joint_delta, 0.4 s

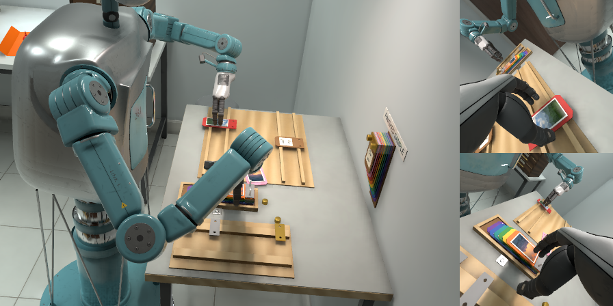R joints 44 39 -27 115 84 -94 -40, 413 -166 80, 0 0 -100, -3 100 0, 65, tips 15 7 125, 21 87 125, 4 87 125. L joints 17 70 -16 126 99 -72 -54, 337 263 42, 0 0 -100, -1 100 0, 64, tips 15 -7 124, 21 -87 125, 4 -87 125. Torso joints 272. Base. Camera 390 -1080 808, 0 83 -56, 100 5 7

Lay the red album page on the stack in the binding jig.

R345621615545565532403501t500500500i500500500m500500500 L500499499499499500499501t500500500i500501500m500500500 B500500500
